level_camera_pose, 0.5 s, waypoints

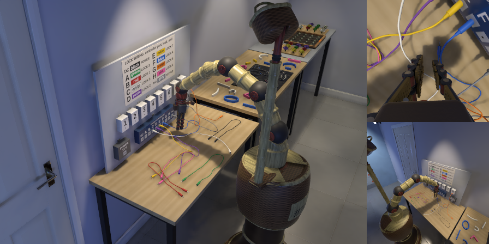R -15 1344 2066, -6 100 -2, -34 0 94, 20. Base. Camera 1453, 1 54 84, 100 -1 0
R496836767494600498466500594020 B500500500

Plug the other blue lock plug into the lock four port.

R494852774493600498466500594020
